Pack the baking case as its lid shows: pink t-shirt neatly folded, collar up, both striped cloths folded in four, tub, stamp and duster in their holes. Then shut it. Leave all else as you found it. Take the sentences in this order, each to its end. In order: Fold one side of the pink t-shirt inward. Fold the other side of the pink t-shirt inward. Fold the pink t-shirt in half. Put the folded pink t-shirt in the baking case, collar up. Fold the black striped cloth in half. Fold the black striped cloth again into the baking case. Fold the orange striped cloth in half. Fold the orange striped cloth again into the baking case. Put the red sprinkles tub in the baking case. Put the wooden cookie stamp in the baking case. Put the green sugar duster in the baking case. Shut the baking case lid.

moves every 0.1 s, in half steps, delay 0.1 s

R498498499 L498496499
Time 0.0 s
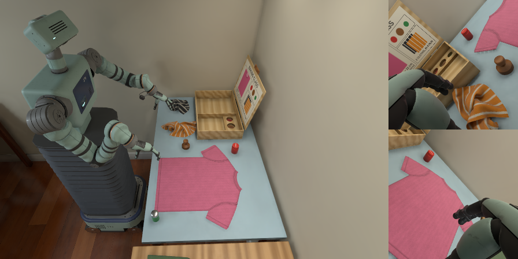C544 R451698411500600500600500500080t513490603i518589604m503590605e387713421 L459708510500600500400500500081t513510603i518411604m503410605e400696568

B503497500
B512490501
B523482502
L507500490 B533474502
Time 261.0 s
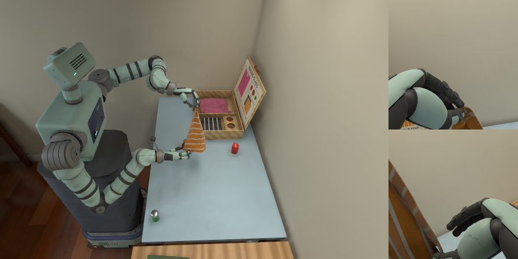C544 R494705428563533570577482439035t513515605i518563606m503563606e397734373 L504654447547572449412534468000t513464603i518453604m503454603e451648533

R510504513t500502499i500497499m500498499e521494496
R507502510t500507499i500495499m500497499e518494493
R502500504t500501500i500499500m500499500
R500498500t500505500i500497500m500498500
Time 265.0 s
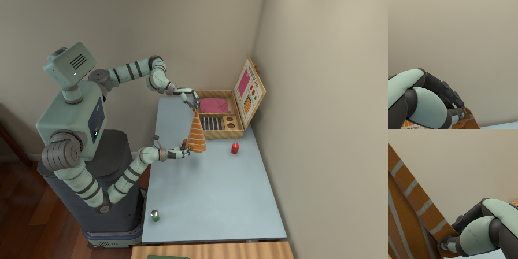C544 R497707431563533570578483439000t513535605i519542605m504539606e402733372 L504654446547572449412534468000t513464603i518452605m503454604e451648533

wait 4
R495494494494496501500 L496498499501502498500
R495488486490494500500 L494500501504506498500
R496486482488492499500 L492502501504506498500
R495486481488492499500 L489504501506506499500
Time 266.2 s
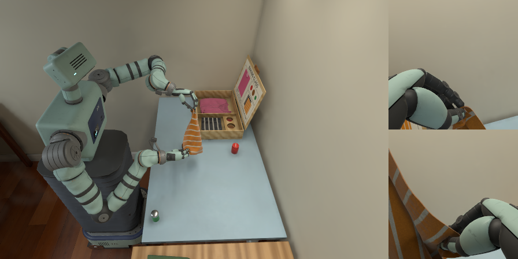C544 R495703424556544570583473451000t513535605i519542605m504539606e406729361 L502656447544575450410537477000t513464603i518452605m503454604e450649535

R493484470483488499500 L489510501508510499500
R493484467481488498500e517460432 L488512503508510499500
R492482464481486498500 L488516503508510499500
R492482464481486498500 L487518500507512498500
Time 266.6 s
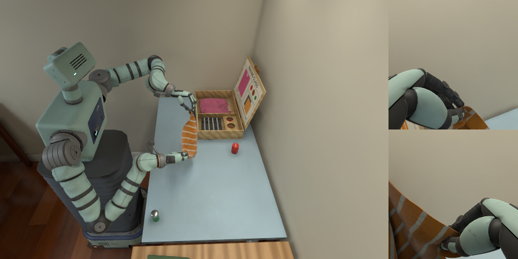C544 R494700417550553569586466463000t513535605i519542605m504539606e409722347 L499659447541577451409540487000t513464603i518452605m503454604e448650538

R494484462480486497500 L488520503507512498500
R494484462478486499500 L488522503508510499500
R493482467480486500500 L486522502508510499500
R493480472481486498500 L488522503510512497500i499510497
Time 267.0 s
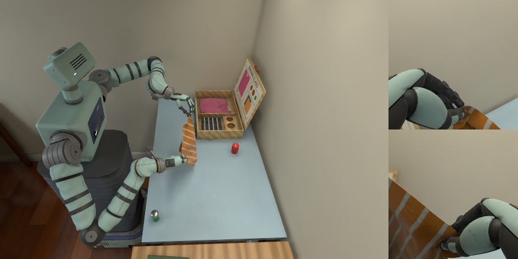C544 R493697409544563565589460479000t513535605i519542605m504539606e411711332 L497665448538580453409541497000t513464603i518452605m503454604e447653540

R494478475480486497500 L488526503510512497500
R495476476478486499500 L488526503508510499500
R496476479478486499500 L488526503508510499500t502488495m500503499e493506512
R495478481481486498500 L488528503508512499500
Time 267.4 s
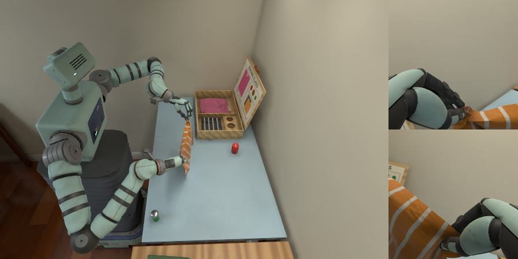C544 R492693403538572558590456495000t513535605i519542605m504539606e412697322 L495671448535582455410543508000t513464603i518453605m503454603e446655543

R493480482481488498500 L488526503507510498500i499510496
R494484485481488498500 L488526503507510498500
R494486488481488498500 L488528503508510499500
R494488491483488499500 L489526504508510499500
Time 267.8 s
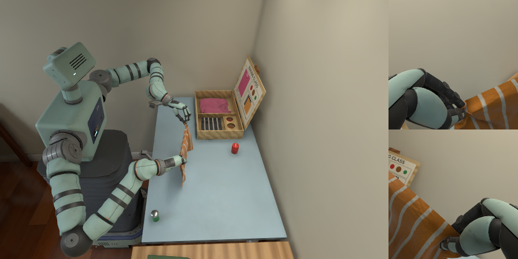C544 R491690399534579551589455510000t513535605i519542605m504539606e412683316 L492678449533584457411543518000t513464603i518453605m503454604e444658545

R493490492483488499500 L490524503507508498500
R493490492484490498500 L490522503506508499500
R495492494487490497500 L490522503506508499500
R495492494488490499500 L490522503506508499500
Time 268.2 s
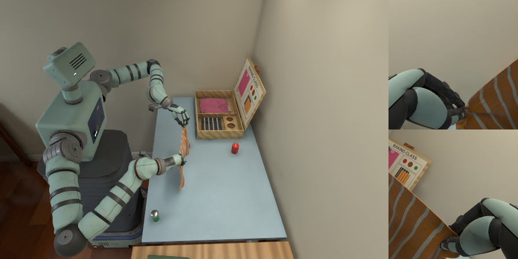C544 R490689396531585543587456523000t513535605i519542605m504539606e412674313 L491684449531586460413543526000t513464603i519453605m503454604e443660546

R496492495488492499500 L490518503504506498500
R495494496490494500500 L493514502504504498500
R496496499494496501500
L496500502
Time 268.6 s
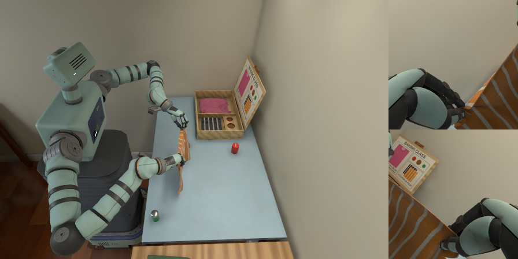C544 R489688395529588538585458531000t513535605i519542605m504539606e412669312 L489688449530587462415543531000t513464603i519453605m503454604e442662547

hold
L498496503
hold
hold
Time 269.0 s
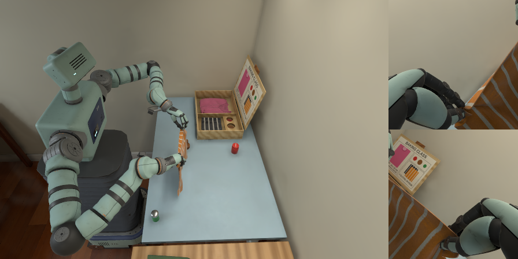C544 R489688395529588538585458532000t513535605i519542605m504539606e412668312 L489689449530587462415543531000t513464603i519453605m503454604e442663547

hold
hold
hold
hold
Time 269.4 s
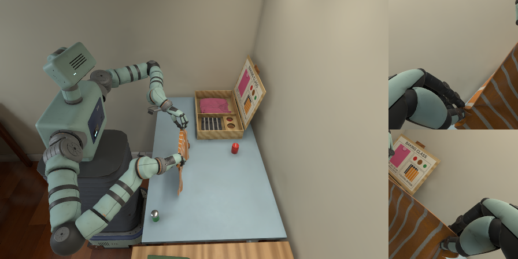C544 R489688395529588538585458532000t513535605i519542605m504539606e412668312 L489689449530587462415543531000t513464603i519453605m503454604e442663547

hold
hold
hold
hold
